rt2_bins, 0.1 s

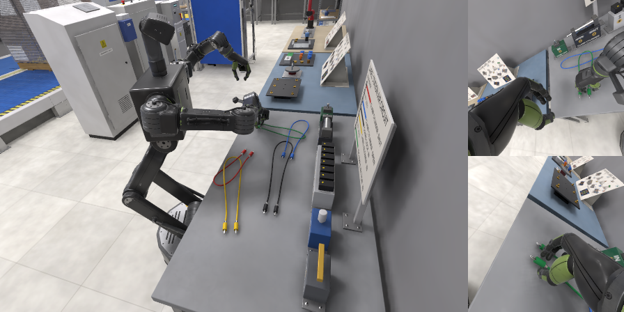R 433 194 25, -1 -1 -100, 50 87 -1, 24, tips 15 28 124, 24 66 126, 6 67 125, -10 40 66, -21 39 60. L 352 309 254, 0 -1 -100, -100 -6 0, 24, tips 15 -28 124, 24 -66 126, 6 -67 125, -10 -40 66, -22 -39 60. Base. Camera 369 -1012 749, -6 79 -61, 100 2 -8

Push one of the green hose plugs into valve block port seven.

0 128 128 127 128 128 128 191 128 128 128 128 128 128 128 128 128 128 128 128 128 128 128 128 128 128 128 128 128 191 128 128 128 128 128 128 128 128 128 128 128 128 128 128 128 128 128 128
